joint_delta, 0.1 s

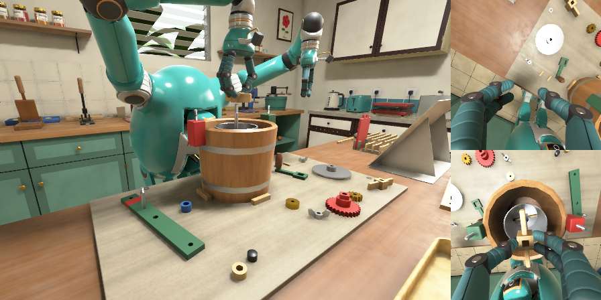R joints 143 60 -81 103 -57 98 -5, 426 -89 291, -2 -2 -100, -17 -98 2, 21, tips 0 -20 145, 12 18 146, -12 19 146. L joints 139 90 -82 108 -62 104 -18, 434 282 285, 1 0 -100, 36 -93 0, 38, tips 0 28 146, 12 -27 147, -12 -27 147. Torso joints 386. Base. Camera 825 -518 296, -69 67 -28, 69 72 0

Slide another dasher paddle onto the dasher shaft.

R495502499508496494503486t500512495i500490496m500491497 L500500500500500500500501t500500500i500499500m500500500 B500500500
